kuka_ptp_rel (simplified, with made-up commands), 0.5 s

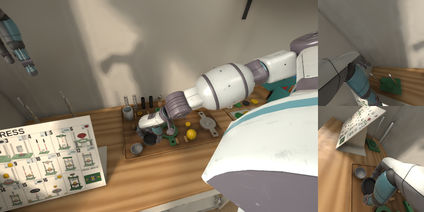R joints 86 94 -92 136 41 -36 43, 471 -366 65, 0 0 -100, 94 35 0, 40, tips 22 16 153, 22 97 155, 8 55 79. L joints 123 15 -74 95 62 -99 73, 738 -132 456, 0 0 -100, -100 1 0, 119, tips 22 14 152, 30 -130 154, 6 -130 154. Torso joints 453. Base. Head -52 42. Camera 181 -66 637, 46 -59 -66, -79 -62 0

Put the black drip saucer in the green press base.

R: PTP_REL {A1 9.35, A2 -9.38, A3 4.67, A4 -11.15, A5 18.64, A6 -7.38, A7 -12.51}
R: GRIP(24.9)
L: PTP_REL {A1 -0.11, A2 0.10, A3 -0.02, A4 0.25, A5 -0.01, A6 -0.02, A7 0.14}
SET_torso({t1 1.0})
